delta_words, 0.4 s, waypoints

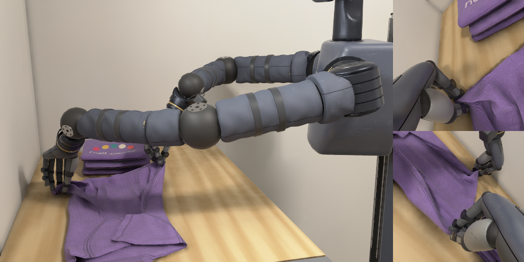R -106 365 1197, 1 100 0, -91 1 -41, 0, tips 14 41 125, 22 50 126, 5 50 125, -13 47 121, -27 49 109. L -353 409 1115, -17 98 -4, 50 5 -87, 0, tips 15 -34 126, 21 -49 125, 7 -49 127, -13 -47 122, -27 -49 109. Base. Camera 1226, 0 23 97, 100 2 0

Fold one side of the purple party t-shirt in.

R right 0 open 1t505533483i497481491m501492496r500501500l500500500 L up 2 away 1 tipaway 0 close 1t505461482i497519491m498511494r500500500l500500500 B500500500
